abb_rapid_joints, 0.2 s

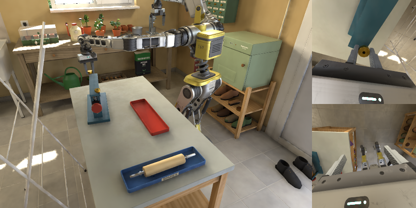R joints 126 3 -100 67 -54 97 -117, 436 31 412, 0 0 -100, 0 -100 0, 110. L joints 93 79 -92 45 90 -91 138, 351 689 202, 0 0 -100, 14 99 0, 31. Torso joints 429. Base. Camera -916 1178 720, 66 -55 -51, -64 -77 0
T_ROB_R: MoveAbsJ [126.0,2.5,-100.4,66.9,-53.8,96.8,-116.7], vmax, fine, tool0;
T_ROB_R: g_MoveTo 110.0;
T_ROB_L: MoveAbsJ [93.0,79.4,-92.0,45.4,89.7,-91.2,138.0], vmax, fine, tool0;
T_ROB_L: g_MoveTo 31.0;
Set_torso [428.8];
Set_base [0.0,0.0,0.0];

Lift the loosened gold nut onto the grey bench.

T_ROB_R: MoveAbsJ [126.0,2.6,-100.4,67.0,-53.8,96.8,-116.7], vmax, fine, tool0;
T_ROB_L: MoveAbsJ [94.8,79.5,-91.1,46.0,88.1,-93.4,137.0], vmax, fine, tool0;
T_ROB_L: g_MoveTo 0.5;
